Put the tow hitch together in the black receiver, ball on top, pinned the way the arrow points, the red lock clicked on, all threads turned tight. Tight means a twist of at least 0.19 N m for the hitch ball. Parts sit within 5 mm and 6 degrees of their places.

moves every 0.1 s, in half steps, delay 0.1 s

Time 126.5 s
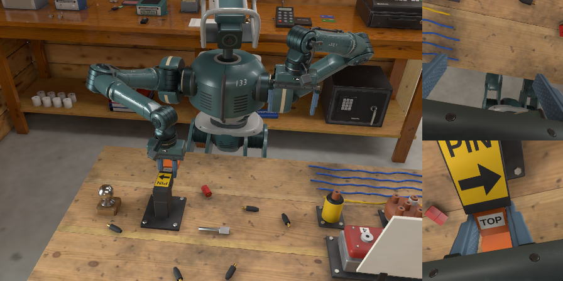C536 R466709488499600500401499512032e412648537 L560653492499600499402500518110e615622537

R500496508 L463572442484552508460e500528466
R500482506e500486508 L455580434482560510460e500534462
R500464504 L453584430480562512467e500540458
R502446500 L451586429482562514500e500548454
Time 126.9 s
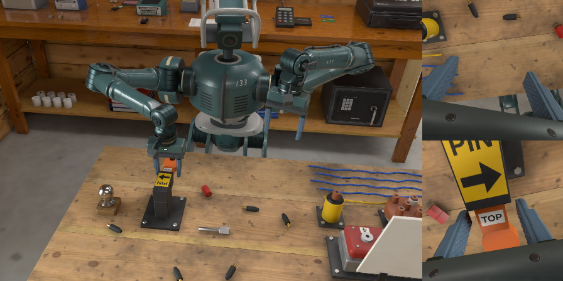C536 R466707488499600500401499512058e412647538 L553667480493599490413499550080e615628530

R506434500502498500500 L451586431484562516500e498552452
R522434498510490498500 L449584431486564518500e496558452
R542446496518482498500 L449584433488564520500e491562450
R568476493530472498500 L449586433490564522500e483568448
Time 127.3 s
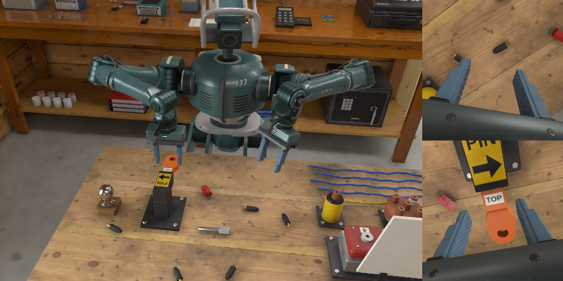C536 R468694488499600502400499510058e415642538 L542685466477596485444499583056e614638519

R586506491538464500497 L449586435492562524500e473572448
R590536491540460502500 L449586437494562524500
R582554491538462504500 L451582439496560522500
R572564491534466506500 L457570450498554520500
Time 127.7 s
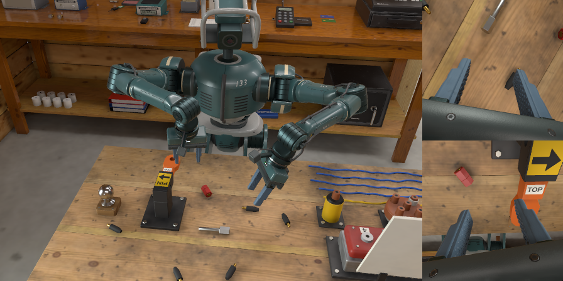C536 R484694486496596526401499486055e435645525 L532703453457590495487499599056e608653508

R566568493530470508500 L466556460500542516500
R554562495524476508500 L482532478500524510500
R542548494518482506500 L492512492500510504500
R522526496508490502500e550518497
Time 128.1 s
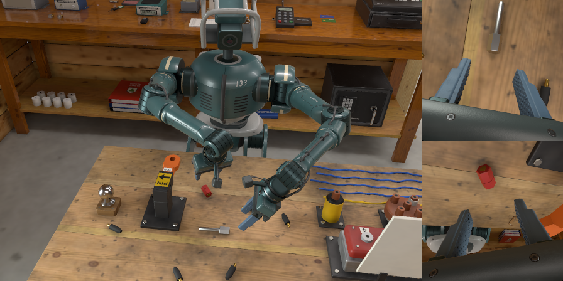C536 R498707484483588545407500464055e459658516 L525715444448585509517500598056e597666500

hold
hold
R500500500
hold
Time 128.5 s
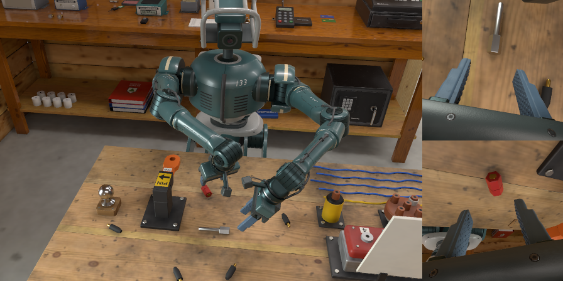C536 R501710484480586548408501460055e466660516 L525715444448585510518500598056e596666500

hold
R500500498
hold
hold
hold
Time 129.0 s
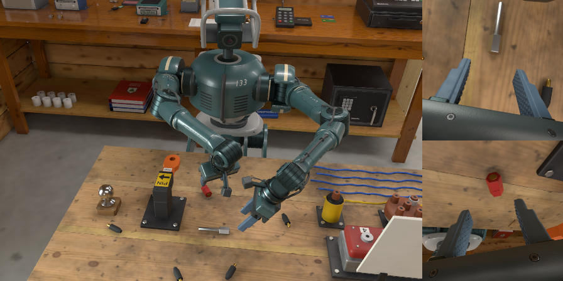C536 R501711483480586547408500460055e466660516 L525715444448585510518500598056e596666500

R494522502502500502500 L484512504500498500500
R490544506 L468526508500494500500
R486554510502500502500 L460538512e486506496
R488550514 L464538510500496500500
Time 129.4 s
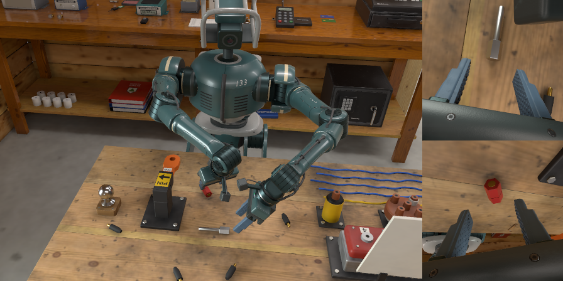C536 R500716484479585548408500460055e465662515 L521718445448585508516500599056e595667500

R488548518502500500500 L468538508
R490542518502500500460 L474538504500498500460
R492534518 L478534504500500500460
R494528516 L482526504500500500462
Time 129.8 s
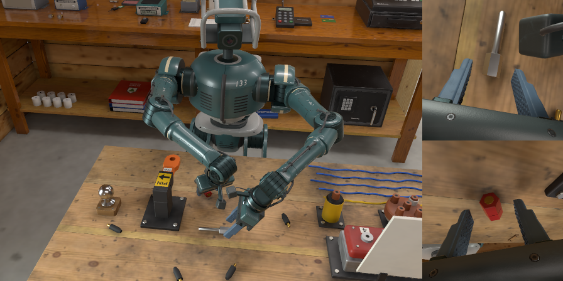C536 R497726488478584549408500460049e460666515 L514726446448585508515500599047e592670498

R496516510 L490514502
hold
L500500500
L500500500
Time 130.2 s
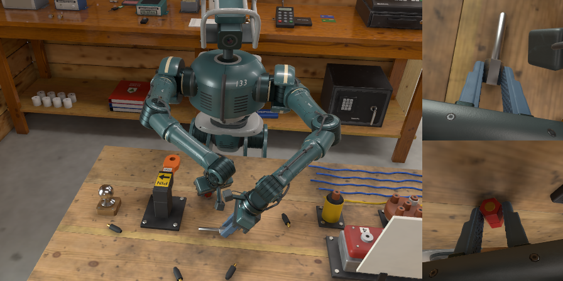C536 R497729490478584549408500460025e457668515 L513729447448585508515500599023e590672498

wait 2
R500476500
R498452500 L500498500
R496432498498502500500e496456506 L500482500
R494424498500506500500 L498462500
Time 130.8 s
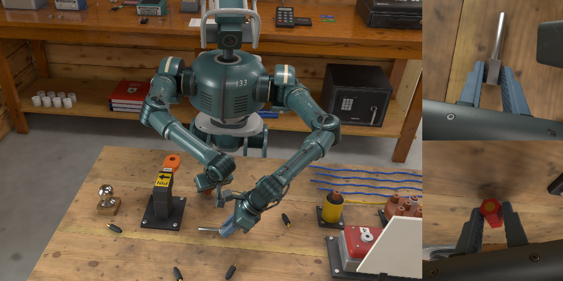C536 R497724490479584549408500460025e457665515 L513729447448585508515500599023e590672498

R492416496500510500500 L494442502500500502500
R486412494500516500500 L486436506
R476408490500528502500e486452514 L470438514500500504500e490468502
R464410484502542500500e482440520 L454446520500498506500e480470502
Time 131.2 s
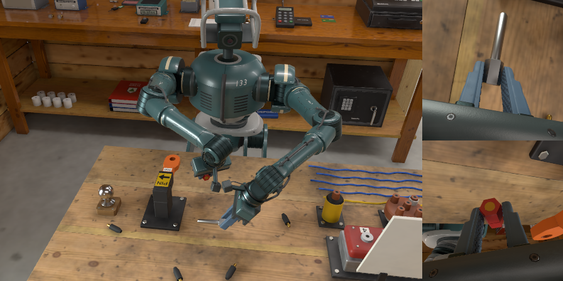C536 R495707489482585550406500467025e455656517 L511719447447585508514500599023e590667498

R450426477502556500500e468452520 L438456525502498506500e476478500
R442448473500566500500e450474517 L428466529502498508500e472486496
R438468469500570500500 L432476529502498508500e470490496
R438476467500572500500 L448482521
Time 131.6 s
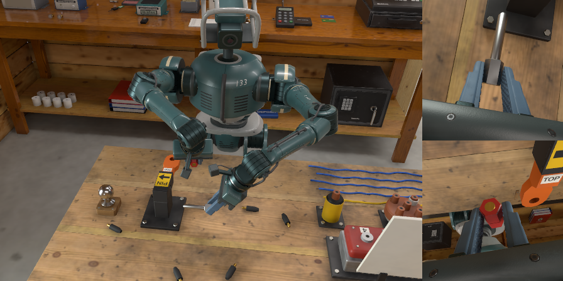C536 R486692485502585553400500504025e448647521 L499709452444582508513500599023e585662498

R440484467502572502500 L472488512500500504500
R438488467500572502500
R438492465500570500500
R438492463500570500500
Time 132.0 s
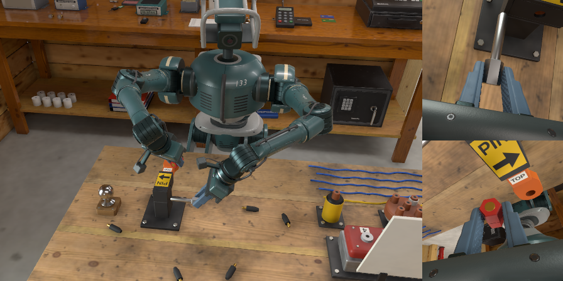C536 R473688478528585545416500554025e435647524 L492707455442581508513500599023e582661498

R436498463500572500500e444492531
R434506463500572502500
R434518463500572502500
R434532461500570500500
